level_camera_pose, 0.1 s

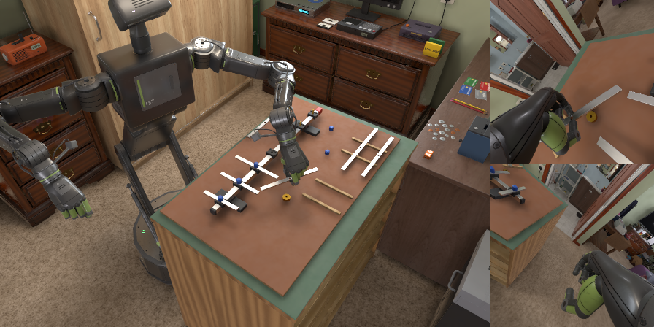R -516 913 735, 0 100 0, 78 0 -62, 15, tips 18 26 107, 17 68 107, 6 43 74, -10 40 66, -21 39 60. L 132 980 915, 4 100 1, -38 1 92, 3, tips 18 -34 106, 18 -57 108, 6 -45 63, -10 -42 56, -22 -42 51. Base. Camera 1926, -2 70 72, 100 3 0
R371728434500600500578500438015t500500500i500500500m500500500r500500500l500500500 L533745479504600501462501592003t500500500i500500500m500500500r500500500l500500500 B500500500

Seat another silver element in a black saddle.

R371728434500600500578501438015t500500501r500500499l501500500 L530742488502600500484500599000t500494497i501507496m500500501r499499499l501501501
